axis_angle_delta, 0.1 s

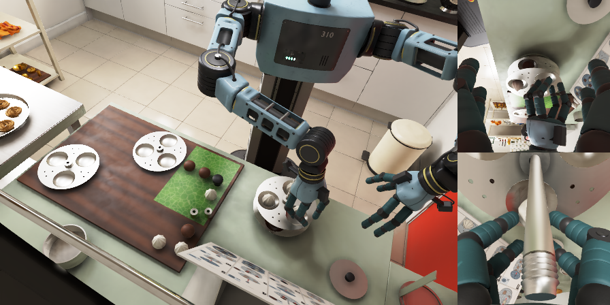R 570 26 107, 20 16 -97, -64 77 0, 29, tips 18 -23 131, 19 23 131, -19 19 130, -19 -19 130. L 566 173 190, -10 -37 -92, 97 -26 0, 112, tips 19 66 131, 19 -66 131, -19 -66 131, -19 66 131. Base. Camera 973 -187 776, -65 -1 -76, -12 99 9

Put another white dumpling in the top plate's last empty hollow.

right position: 0.0 0.0 -0.8; rotation: 0.56 -0.21 0.80 0.5; gripper: 1.5; thumb: 0.0 0.3 -0.1; index: 0.0 -0.4 -0.1; middle: 0.0 0.1 0.0; ring: 0.0 0.0 0.0
left position: 0.0 -0.1 0.0; rotation: 0.99 0.12 0.01 0.1
base: 0.0 0.0 0.0
